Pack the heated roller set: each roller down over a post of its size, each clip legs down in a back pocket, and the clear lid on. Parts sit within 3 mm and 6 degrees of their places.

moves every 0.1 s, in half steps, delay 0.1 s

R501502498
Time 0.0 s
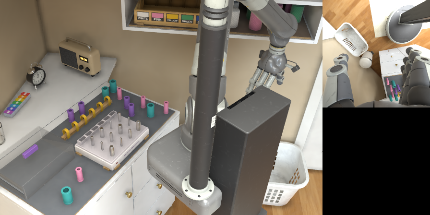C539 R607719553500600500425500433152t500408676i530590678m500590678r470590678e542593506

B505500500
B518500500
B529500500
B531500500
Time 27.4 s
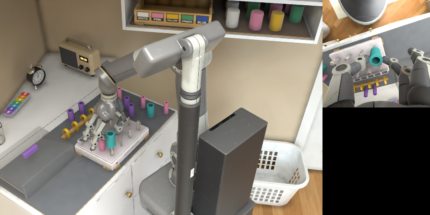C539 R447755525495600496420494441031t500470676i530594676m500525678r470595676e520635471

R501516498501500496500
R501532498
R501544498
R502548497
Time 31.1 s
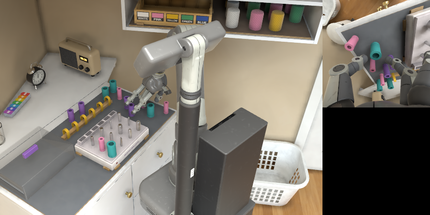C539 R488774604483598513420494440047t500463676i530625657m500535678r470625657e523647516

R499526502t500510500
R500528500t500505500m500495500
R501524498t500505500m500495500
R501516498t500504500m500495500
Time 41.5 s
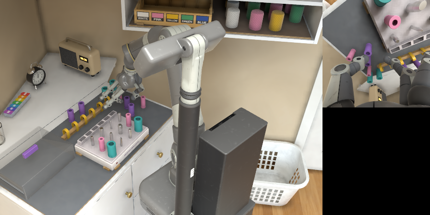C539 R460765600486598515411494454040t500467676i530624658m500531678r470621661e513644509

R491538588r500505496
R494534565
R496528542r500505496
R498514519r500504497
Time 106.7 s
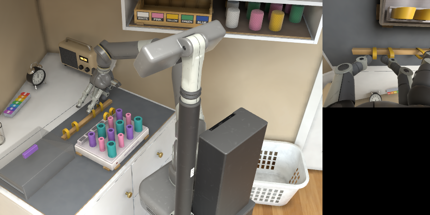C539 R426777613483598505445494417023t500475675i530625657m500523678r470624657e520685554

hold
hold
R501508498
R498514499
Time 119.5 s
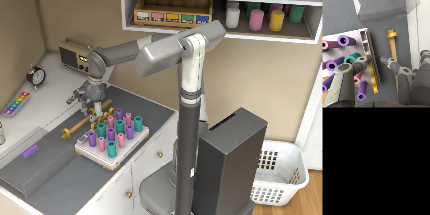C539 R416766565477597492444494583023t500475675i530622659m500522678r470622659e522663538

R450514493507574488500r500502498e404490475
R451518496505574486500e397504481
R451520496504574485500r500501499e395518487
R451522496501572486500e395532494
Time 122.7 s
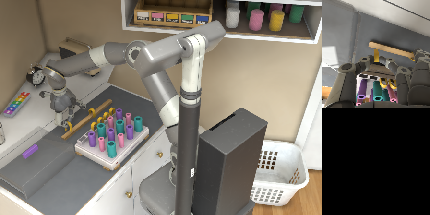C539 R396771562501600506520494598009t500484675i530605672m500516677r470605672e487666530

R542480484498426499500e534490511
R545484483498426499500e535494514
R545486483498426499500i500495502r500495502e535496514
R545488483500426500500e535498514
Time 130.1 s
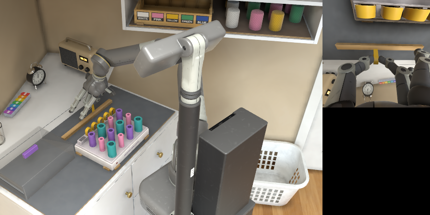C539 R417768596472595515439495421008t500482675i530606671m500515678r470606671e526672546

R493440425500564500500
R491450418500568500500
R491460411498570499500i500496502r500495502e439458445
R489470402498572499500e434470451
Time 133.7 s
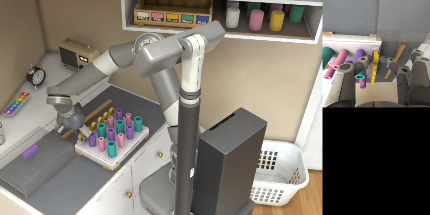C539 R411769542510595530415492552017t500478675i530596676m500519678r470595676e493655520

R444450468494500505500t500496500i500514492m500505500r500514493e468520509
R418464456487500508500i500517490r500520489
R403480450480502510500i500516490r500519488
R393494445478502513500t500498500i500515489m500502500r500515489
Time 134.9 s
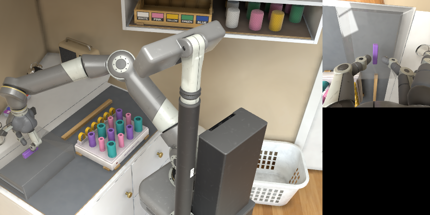C539 R365763518494600504417493555026t500474676i530624657m500524678r470623659e468674522

hold
R502502497i500501499
R502510497
R504516498
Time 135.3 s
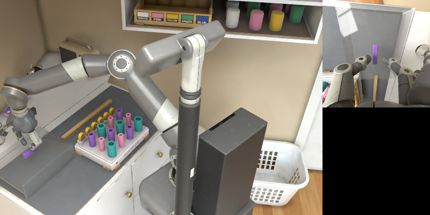C539 R365763518494600504417492555026t500474676i530625656m500524678r470623659e468674522

R504524498
R504528498t500504500m500496500r500502498
R502524497m500495500
R502516497t500504500m500495500
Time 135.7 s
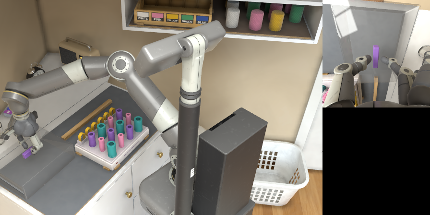C539 R365769518494600504417492555021t500476676i530625657m500521678r470623659e467676523

Rt500504500m500495500
R503502500t500504500m500495500
Rt500504500m500495500
Rt500504500m500499500
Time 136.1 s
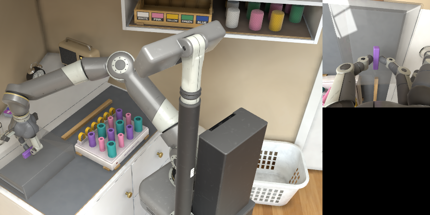C539 R365770518494600504417492555013t500480676i530625657m500517679r470622659e467676523

Rt500506498i500497503m500489496r500501499
Rt500513494i500493506m500477489r500497502
R503488500t500519491i500493506m500468483r500494505
R504474498i500492506m500470484r500492506
R504452498t500520491i500492506m500469484r500494504
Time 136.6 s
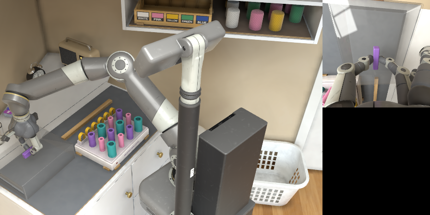C539 R365768518494600504417493555009t500482675i530619662m500515678r470615665e467675523

R507436500i500492506r500496503
R518422506i500492505r500499500e512486497
R533416512i500492505
R550418520i500492505r500501499
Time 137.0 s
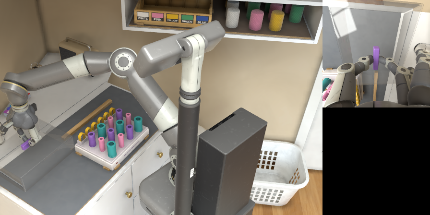C539 R366756519493600504417492555009t500482675i530610668m500515678r470607671e471670521

R564424525i500492505r500495503
R574434531i500493504r500493504
R581444535e560472510
R587456537
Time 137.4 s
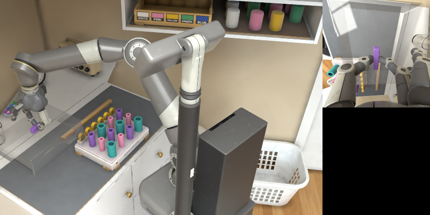C539 R381738526493600505417492555009t500482675i530600675m500515678r470603673e489657520

R592464541i500498501r500496502
R593470542
R595476541e563482499
R596482542
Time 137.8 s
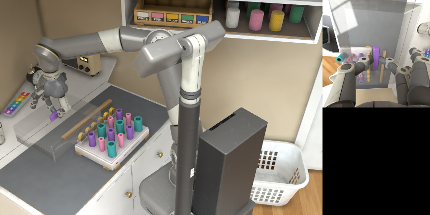C539 R401731535493600505417492555009t500482675i530598675m500515678r470599675e508649516

R598488543r500498501
R598494543
R598500543e551494495
R599506541
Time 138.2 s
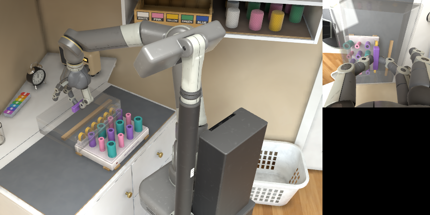C539 R418729543493600505417492555009t500482675i530598676m500515678r470597676e520644510

R596512539
R583520532
R570528527e526510522
R551532518
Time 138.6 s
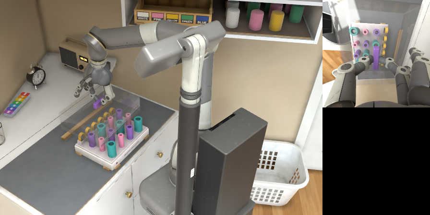C539 R439733553493600505417492555009t500482675i530598676m500515678r470597676e533641503

R531532508
R514518501
hold
hold
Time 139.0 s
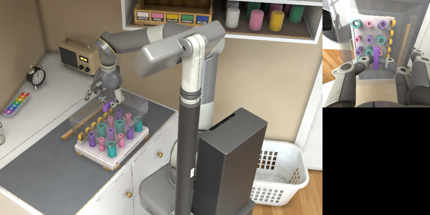C539 R444739555494600504417492555009t500482675i530598676m500515678r470597676e535642504

hold
R504498495
hold
R505500496
R506504495
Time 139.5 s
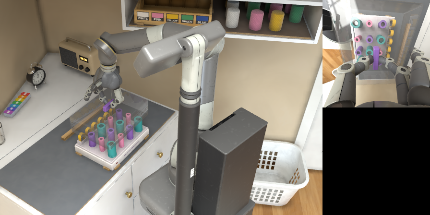C539 R445739555494600504417493555009t500482675i530598676m500515678r470597676e535642505

R505516494
R504532495
R502544497
R504552498
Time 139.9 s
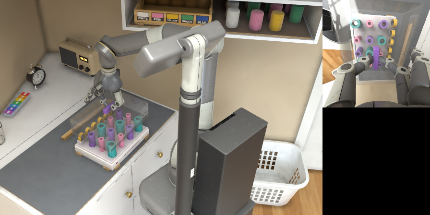C539 R445745555494600504417493555009t500482675i530598676m500515678r470597676e534643508

R504552495
R502546497
R504536498
R504528495
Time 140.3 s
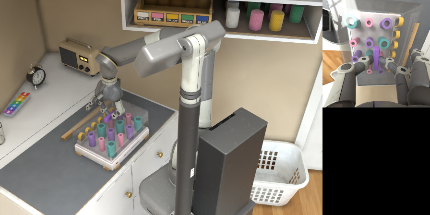C539 R445756555494600504417493555009t500482675i530598676m500515678r470597676e533645513

R504520495
R502512497
R503506500
R504502498
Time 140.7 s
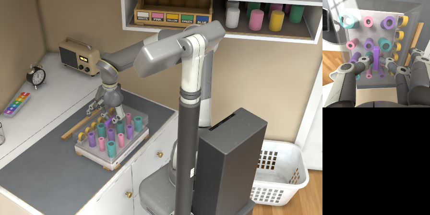C539 R445761555494600504417493555009t500482675i530598676m500515678r470597676e532646514

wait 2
Rt500510496m500484493
Rt500499500m500499500
Rt500498500m500501500
Rt500497500m500502500
Rt500497500m500503500
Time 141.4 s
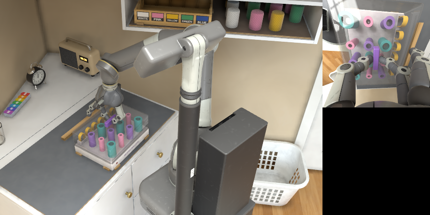C539 R445761555494600504417492555014t500480675i530598676m500517678r470597676e532646514

R504496498t500492500i500508496m500509500r500508496
R504482498i500516491r500516491e500510520
R504464498t500496500i500520487m500506500r500520487
R504442498i500515489r500517488
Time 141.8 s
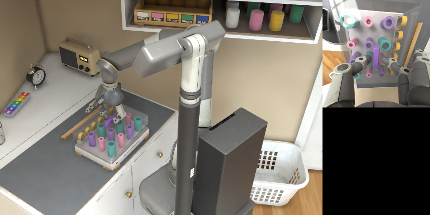C539 R445758555494600504417492555027t500473675i530609670m500524678r470608670e533646514

R502424497t500495501i500510492m500504500r500510492
R504416495t500492501i500509492m500508500r500507494
R505418496i500505496m500507500r500505496e499498494
R504432498t500495500i500505496
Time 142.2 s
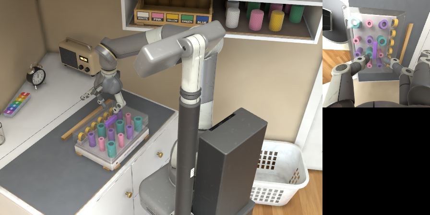C539 R445740555494600505417492555041t500467676i530621660m500532678r470623658e535642504

R506452499
R505474496
Rr500502498
Rr500502498
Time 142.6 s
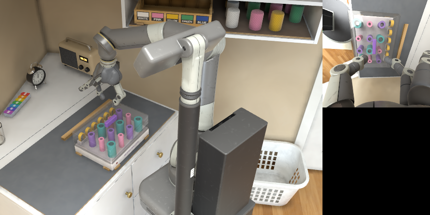C539 R445733555494600504417492555045t500465676i530623659m500533678r470623658e535641501

hold
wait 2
R506498495r500503497
hold
hold
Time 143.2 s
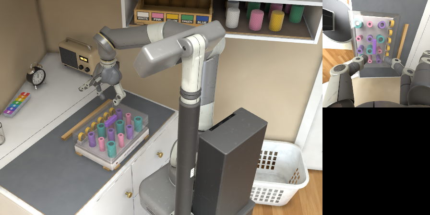C539 R445733555494600504417493555045t500465676i530623659m500533678r470623659e535641501

hold
hold
hold
hold
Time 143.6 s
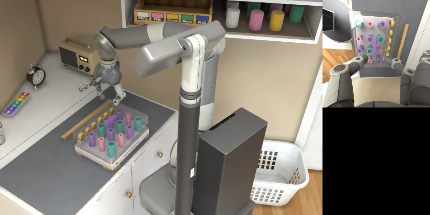C539 R445734555494600504417493555045t500465676i530623659m500533678r470622659e535641501

hold
hold
hold
hold
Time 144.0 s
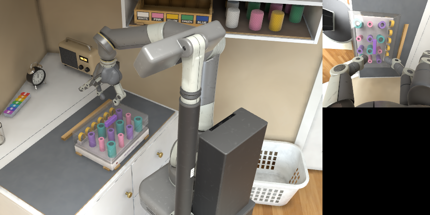C539 R445734555494600504417493555045t500465676i530623659m500533678r470622659e535641501

done
